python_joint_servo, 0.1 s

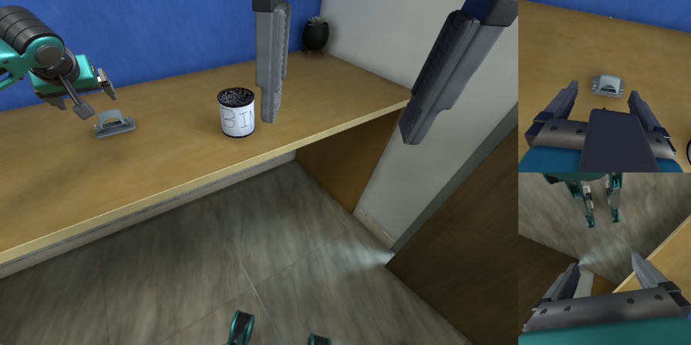R joints 129 16 -85 104 -49 95 -88, 284 4 282, 0 0 -100, 0 100 0, 94. L joints 38 77 -28 104 45 -82 61, 491 536 119, 49 46 -74, 68 -73 -1, 94. Torso joints 45. Camera 118 21 371, 68 19 -71, 26 -96 0
right.servo_j([2.259, 0.275, -1.483, 1.821, -0.860, 1.650, -1.535])
right.gripper.move(0.094)
left.servo_j([0.660, 1.340, -0.487, 1.808, 0.783, -1.436, 1.064])
left.gripper.move(0.094)
torso.move(0.045)

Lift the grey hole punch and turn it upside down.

left.servo_j([0.642, 1.297, -0.502, 1.807, 0.687, -1.400, 1.104])
